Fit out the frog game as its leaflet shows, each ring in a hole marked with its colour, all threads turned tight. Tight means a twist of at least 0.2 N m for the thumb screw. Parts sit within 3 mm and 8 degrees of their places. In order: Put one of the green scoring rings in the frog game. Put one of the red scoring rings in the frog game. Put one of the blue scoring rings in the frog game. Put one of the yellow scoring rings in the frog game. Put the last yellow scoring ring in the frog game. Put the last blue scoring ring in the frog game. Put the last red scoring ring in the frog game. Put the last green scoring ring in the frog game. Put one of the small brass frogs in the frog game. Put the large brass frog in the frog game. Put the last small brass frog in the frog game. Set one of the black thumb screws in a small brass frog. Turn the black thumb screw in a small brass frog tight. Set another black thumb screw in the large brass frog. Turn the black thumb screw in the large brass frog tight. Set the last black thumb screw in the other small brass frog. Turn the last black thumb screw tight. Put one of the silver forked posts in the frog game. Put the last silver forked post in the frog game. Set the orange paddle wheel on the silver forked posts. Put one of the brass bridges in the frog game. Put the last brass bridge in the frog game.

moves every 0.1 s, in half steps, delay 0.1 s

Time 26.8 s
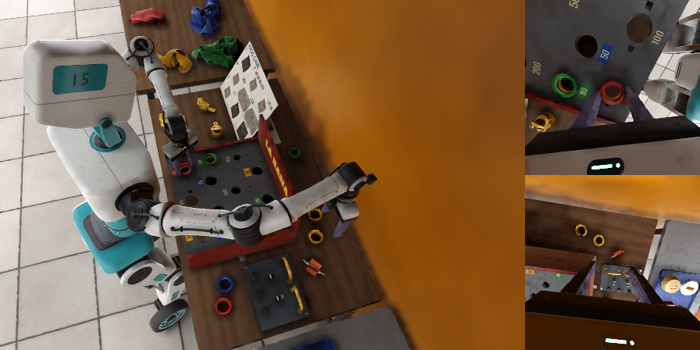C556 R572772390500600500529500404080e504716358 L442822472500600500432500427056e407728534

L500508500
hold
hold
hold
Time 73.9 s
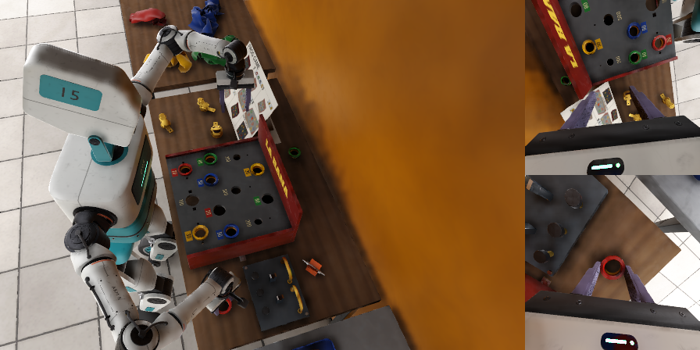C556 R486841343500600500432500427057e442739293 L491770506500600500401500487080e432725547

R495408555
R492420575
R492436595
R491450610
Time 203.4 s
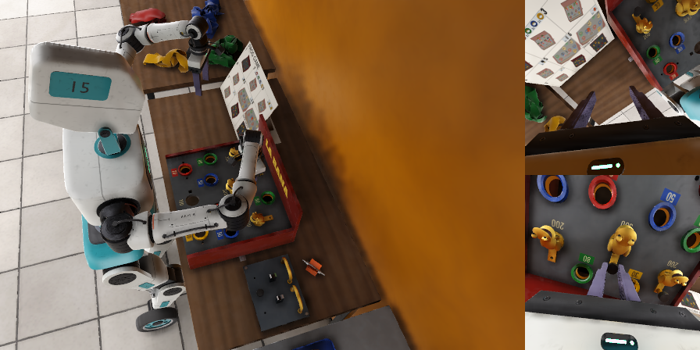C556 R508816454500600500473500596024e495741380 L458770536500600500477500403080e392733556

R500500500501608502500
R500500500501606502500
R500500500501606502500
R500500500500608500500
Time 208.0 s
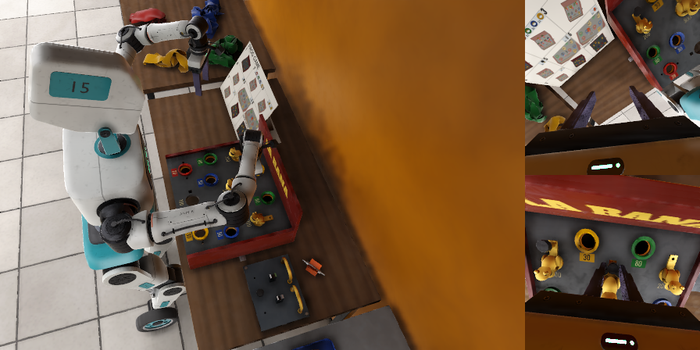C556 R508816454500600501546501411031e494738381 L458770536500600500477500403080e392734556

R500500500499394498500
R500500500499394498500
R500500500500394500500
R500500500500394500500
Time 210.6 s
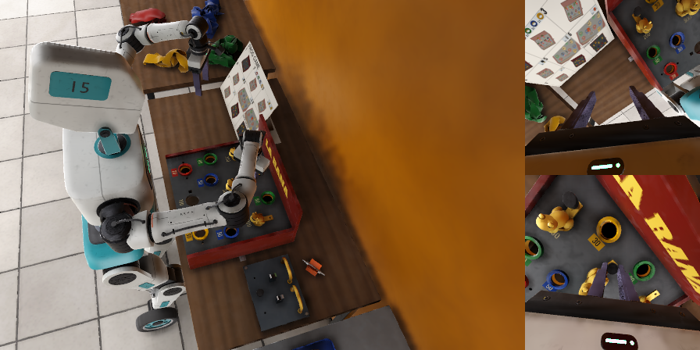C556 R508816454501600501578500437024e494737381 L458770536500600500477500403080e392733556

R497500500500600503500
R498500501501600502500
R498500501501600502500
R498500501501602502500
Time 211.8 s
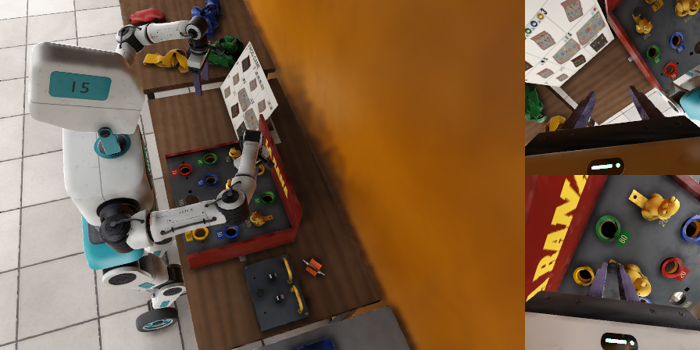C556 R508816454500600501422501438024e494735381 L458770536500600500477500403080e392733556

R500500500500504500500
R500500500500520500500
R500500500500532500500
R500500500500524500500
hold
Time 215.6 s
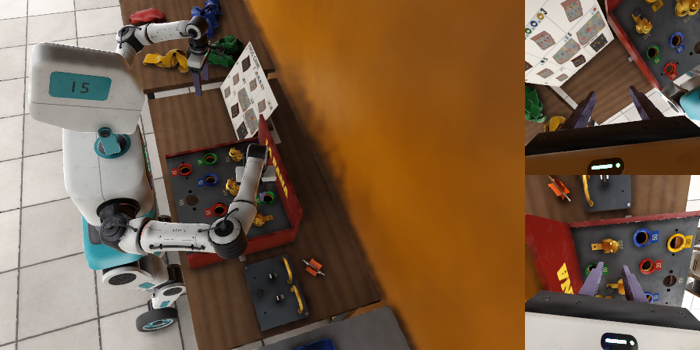C556 R511799422500600501400500495043e492723349 L458770536500600500477500403080e392734556

R513538377498514501500
R513538377498514501500e460520406
R513536377498516501500
R514536379498514501500
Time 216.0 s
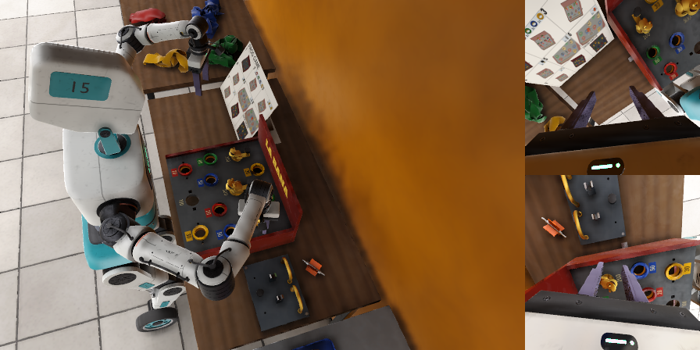C556 R514807394500600501400500506043e484728326 L458770536500600500477500403080e392734556

R514540379497514500500
R514548382497514500500
R512556390498512501500
R512568410500508500500
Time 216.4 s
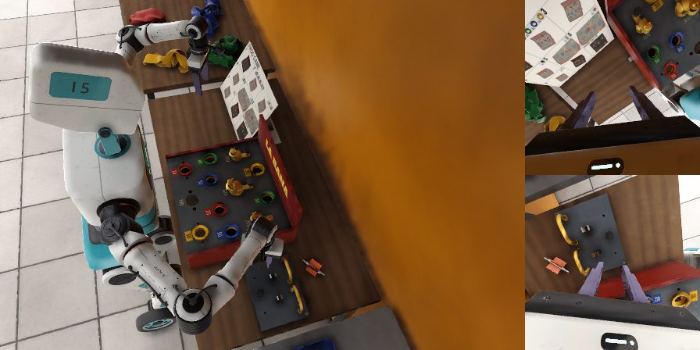C556 R517818365500600501402500518043e470737306 L458770536500600500477500403080e392734556

R508574435499506498500e479516481
R504564468497504500500
R503544490
R499524498
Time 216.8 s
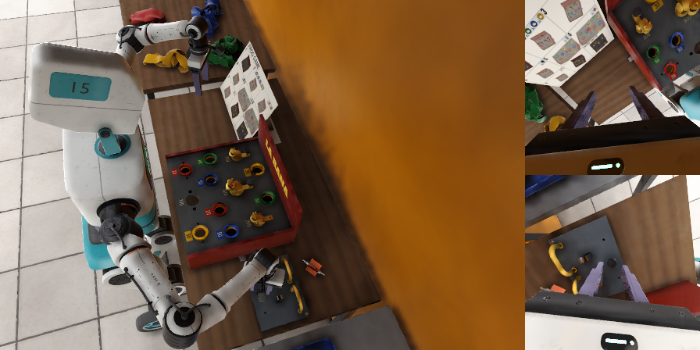C556 R518831353500600501402499522043e467740304 L458770536500600500477500403080e392734556

hold
hold
hold
hold
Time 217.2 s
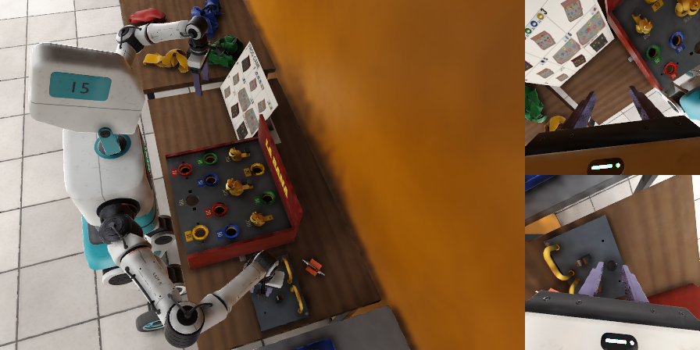C556 R518834353500600500402500522043e468740304 L458770536500600500477500403080e392734556

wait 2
R503514500
R503528500
R502528499
R500520500
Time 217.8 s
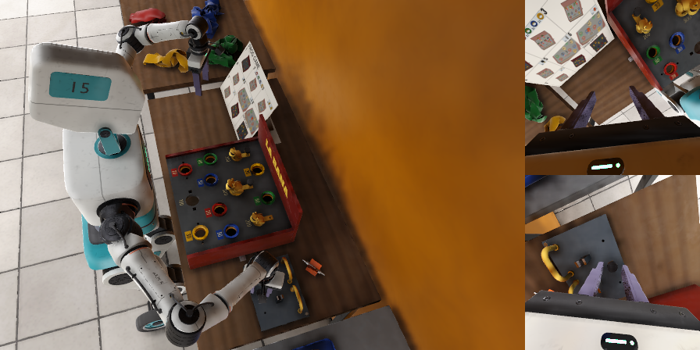C556 R519838353499600500402499522043e469742305 L458770536500600500477500403080e392734556

R500512500
hold
R500500500
R500498500502500499460
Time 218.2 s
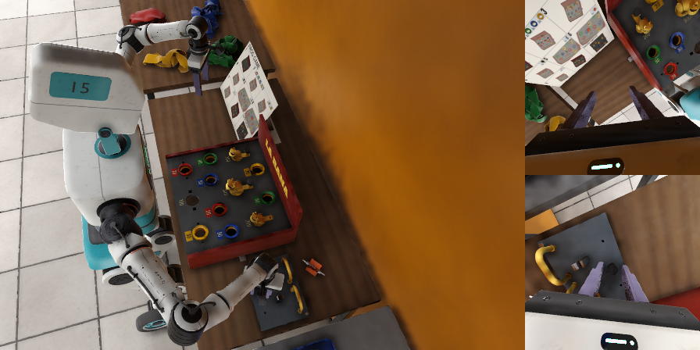C556 R519840353500600500402500522043e470742305 L458770536500600500477500403080e392734556

R500500500502500499460
R500500500500500500460
hold
R500500500500500500473
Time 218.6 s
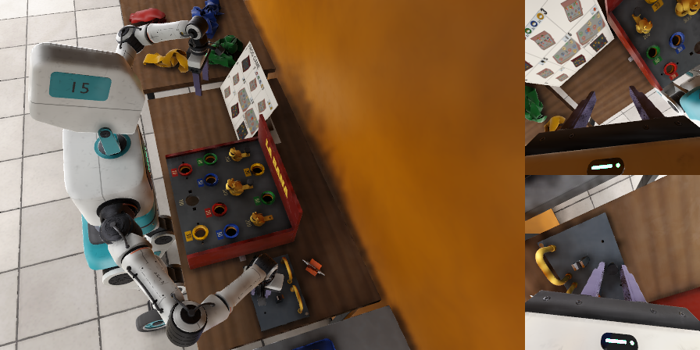C556 R519840353500600500402500522025e469742305 L458770536500600500477500403080e392734556

R500500500
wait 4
R500494500
R500488500
R500482500
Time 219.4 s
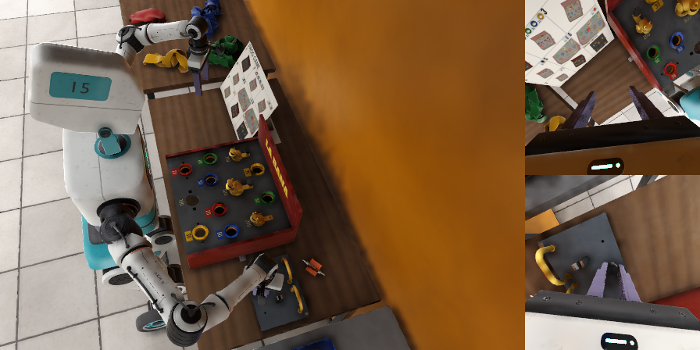C556 R519840353500600500402500522025e469742305 L458770536500600500477500403080e392734556

R500478500
R501468502500490500500
R501458502500474500500
R499446506500446500500
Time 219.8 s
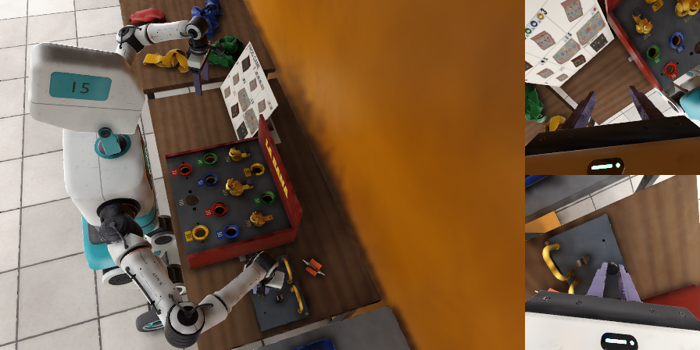C556 R519834353500600501402500519025e468741304 L458770536500600500477500403080e392734556

R501440512500422500500
R503444518498414501500e504478505
R504450522498412501500
R504454526500410500500
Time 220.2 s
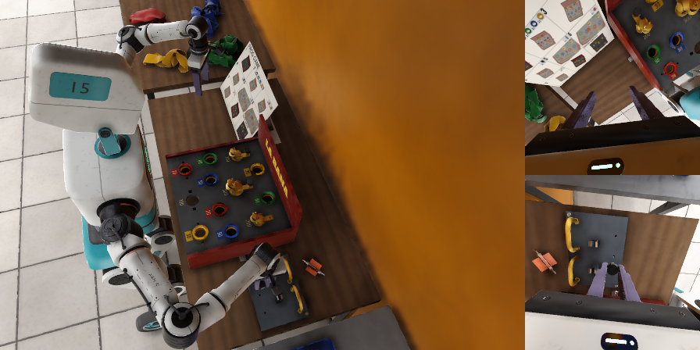C556 R519822355500600500405500467025e467738304 L458770536500600500477500403080e392734556

R502460530500410500500
R503466532500410500500
R505470534500412500500
R504474536500412500500e520484520
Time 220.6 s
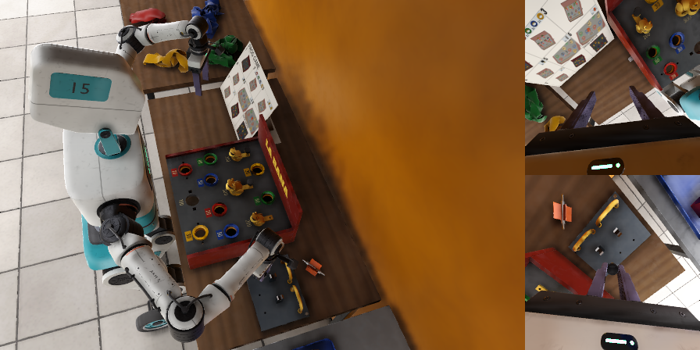C556 R520813362500600500448500415025e470735307 L458770536500600500477500403080e392734556

R505476538500410500500e522484524
R505480538502410499500e518486522
R505484538502412499500
R505484538500412500500
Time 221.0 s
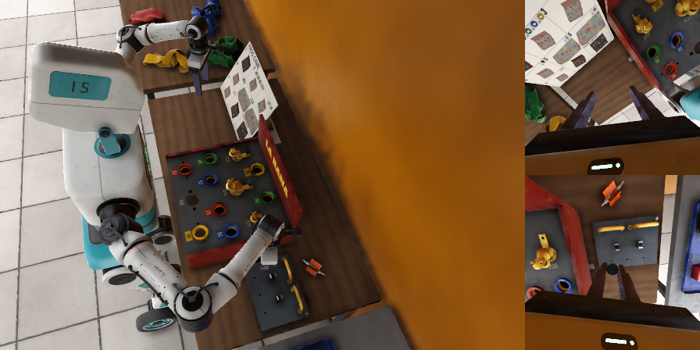C556 R521808370500600500514500401025e475732311 L458770536500600500477500403080e392734556

R504486539500412500500
R505488541500410500500
R506488540500410500500
R504490539500412500500e518490529
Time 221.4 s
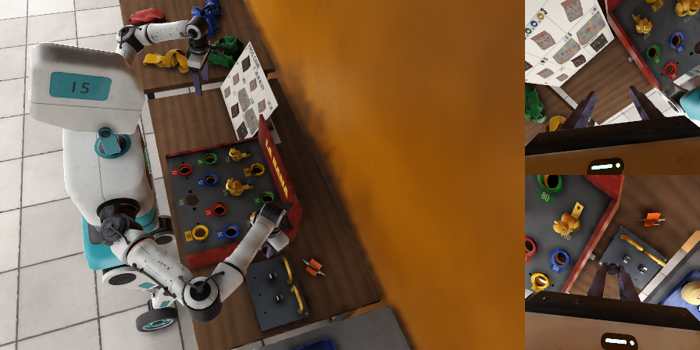C556 R522805379500600500573500432025e479731317 L458770536500600500477500403080e392734556

R504490539502412499500e517492527
R506490540502410499500e517496527
R506490540500410500500e519496533
R506488543500410500500e520494538
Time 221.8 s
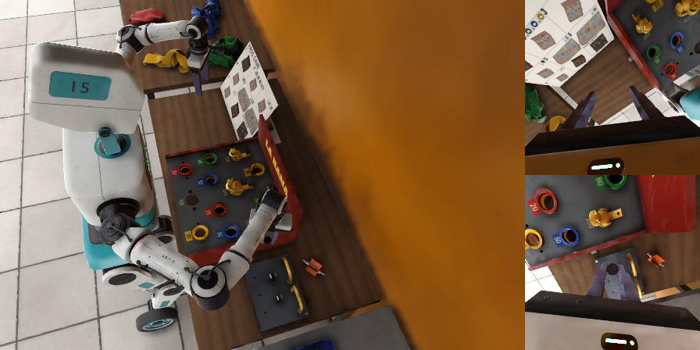C556 R523802388500600500600500494025e483730324 L458770536500600500477500403080e392733556

R503488542500410500500
R505490541500412500500
R506492543500412500500
R505492545500410500500
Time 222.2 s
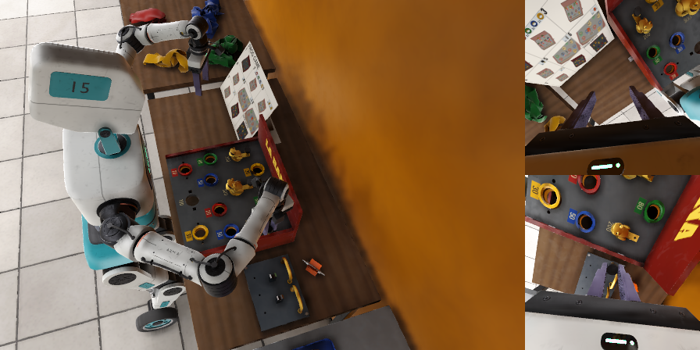C556 R524800397500600500581500558025e488729331 L458770536500600500477500403080e392734556

R507492547500410497500
R505496548500412497500e515500541
R505500551500412500500e514496547
R507504554500412500500
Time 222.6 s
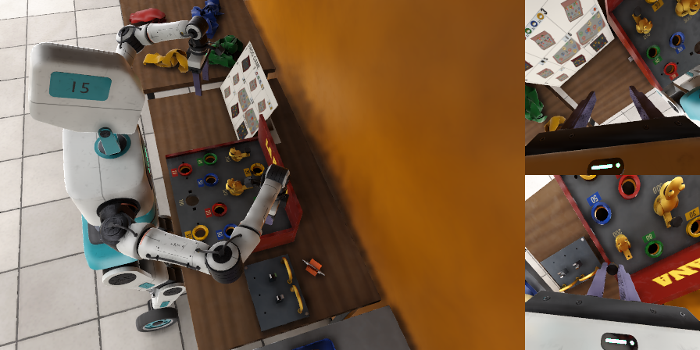C556 R526799407500600500526500596025e491730340 L458770536500600500477500403080e392734556

R507514551500416500500
R506528540502424499500
R504538526502434499500
R502540513500460497500
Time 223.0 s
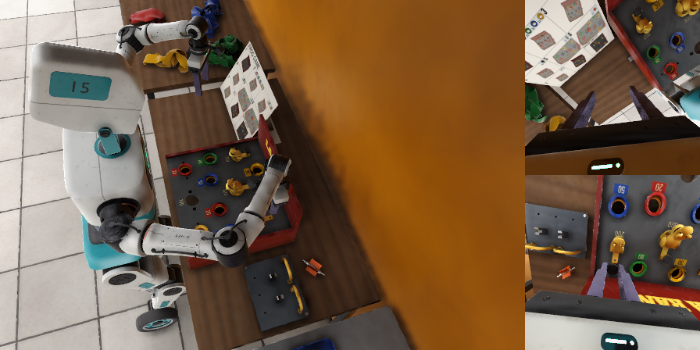C556 R527802418500600500464500593025e494732350 L458770536500600500477500403080e392734556

R501536504499486498500
R500524500500496500500
hold
hold
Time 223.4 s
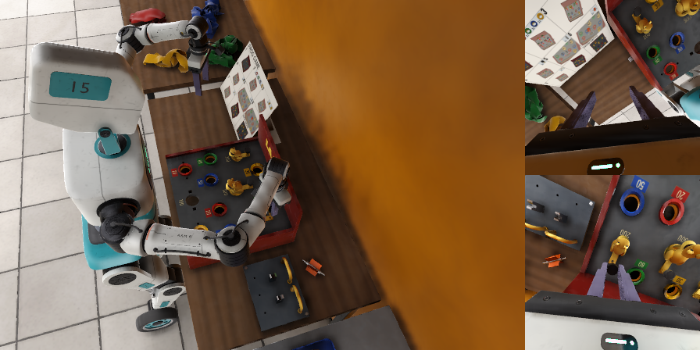C556 R527809420500600500447500585025e495736352 L458770536500600500477500403080e392734556

hold
hold
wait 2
R498512501
R498522501
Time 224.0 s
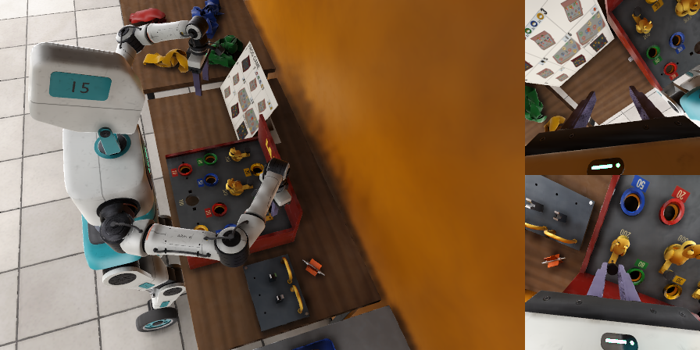C556 R527810420500600500447500585025e495736352 L458770536500600500477500403080e392734556

R500524500
R500518500
R500514500
R500512500
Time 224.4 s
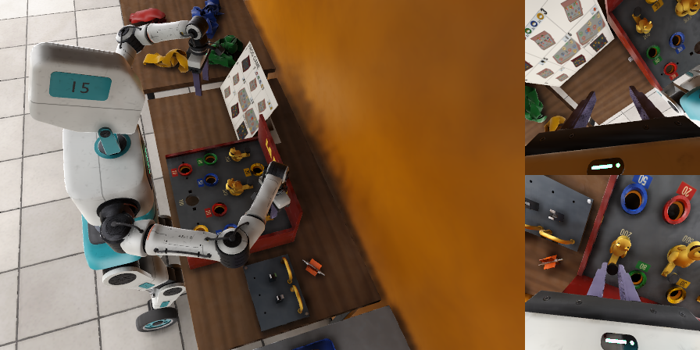C556 R527814420500600500447500585025e495738352 L458770536500600500477500403080e392734556

R500510500
R500508500
R500504500
hold
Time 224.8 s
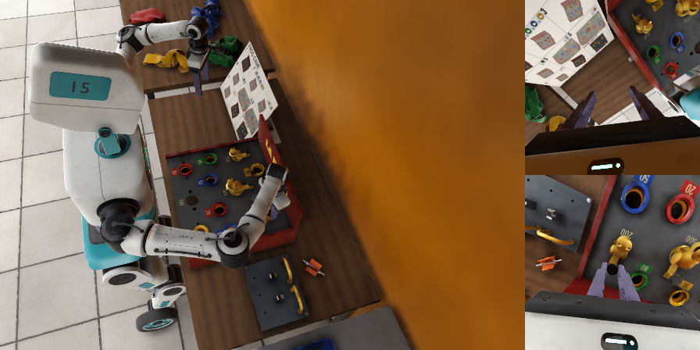C556 R527816420500600500447500585025e495739352 L458770536500600500477500403080e392734556

hold
R500502500500544500500
R500502500500586500500e501492504
R500502500500600500500
R500502500500600500500
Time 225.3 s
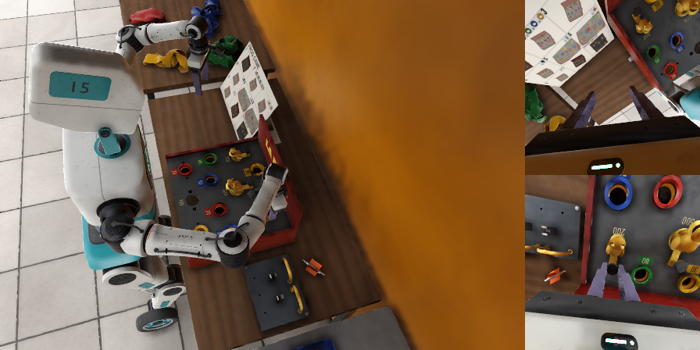C556 R527816420500600500477500597025e495738352 L458770536500600500477500403080e392733556

R500502500500600500500
R500500500500602500500
R500500500502602499500
R500500500502602499500e500494500
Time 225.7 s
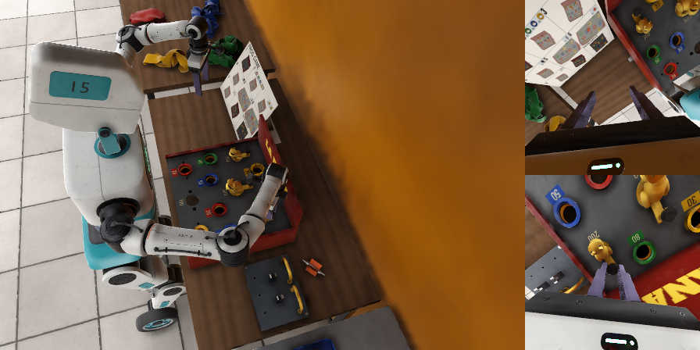C556 R527816420500600500559500580025e495738353 L458770536500600500477500403080e392733556

R500500500501602502500
R500500500503602500500
R500500500502602499500e499490498
R500500500500600500500
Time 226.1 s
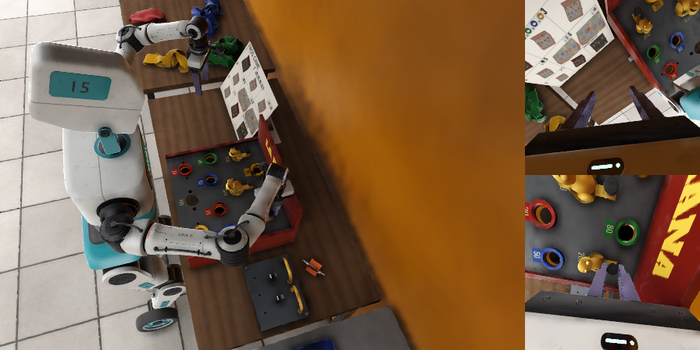C556 R527816420500600500599500516025e495736353 L458770536500600500477500403080e392733556

R500500500500600500500
R500500500500602500500
R500500500500602500500
R500500500500602500500e498490501
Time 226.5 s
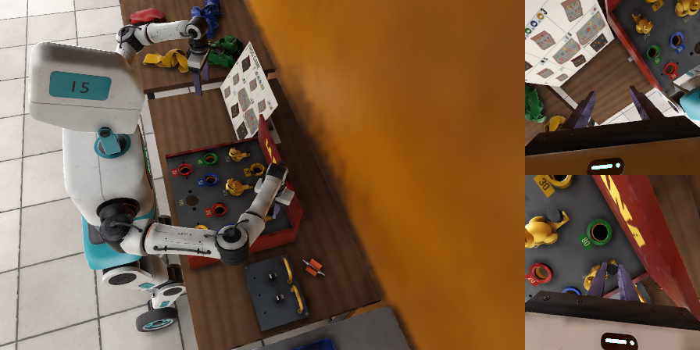C556 R527816420500600500587500450025e495735353 L458770536500600500477500403080e392733556

R500500500500600500500
R500500500500600500500
R500500500500602500500
R500500500500602500500
